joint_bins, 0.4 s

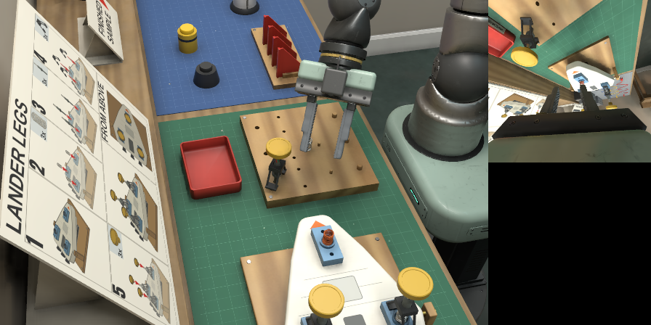R joints 107 21 132 134 23 28 -57, 387 200 162, 33 60 -73, -88 48 0, 40. Torso joints 373. Camera 641 798 796, -15 -67 -72, -98 21 1

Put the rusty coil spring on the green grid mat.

72 89 96 110 175 122 103 93 128
